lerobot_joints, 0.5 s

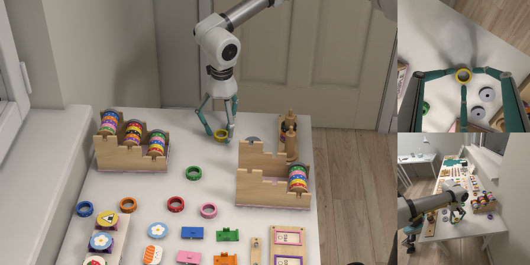R joints 69 73 -84 95 -99 73 40, 469 -397 19, 0 0 -100, -96 29 0, 52, tips 0 -32 200, 28 16 199, -28 16 200. Torso joints 325. Base. Camera 712 891 1115, -10 -76 -64, -99 15 -2
{"j1.pos": 68.7, "j2.pos": 72.5, "j3.pos": -84.1, "j4.pos": 95.2, "j5.pos": -99.4, "j6.pos": 73.3, "j7.pos": 40.3, "grip.pos": 30, "thumb_x.pos": 0.0, "thumb_y.pos": -32.1, "thumb_z.pos": 199.6, "index_x.pos": 28.1, "index_y.pos": 16.2, "index_z.pos": 199.3, "middle_x.pos": -27.7, "middle_y.pos": 16.3, "middle_z.pos": 200.0, "t1.pos": 325.1, "forward.pos": 0.0, "left.pos": 0.0, "turn_left.pos": 0.0}

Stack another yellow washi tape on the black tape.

{"j1.pos": 68.5, "j2.pos": 72.5, "j3.pos": -84.1, "j4.pos": 95.1, "j5.pos": -99.5, "j6.pos": 73.2, "j7.pos": 40.2, "grip.pos": 13, "thumb_x.pos": 0.0, "thumb_y.pos": -7.0, "thumb_z.pos": 192.9, "index_x.pos": -1.4, "index_y.pos": -1.0, "index_z.pos": 189.8, "middle_x.pos": 3.4, "middle_y.pos": -2.2, "middle_z.pos": 189.1, "t1.pos": 325.1, "forward.pos": -0.1, "left.pos": 0.0, "turn_left.pos": 0.0}
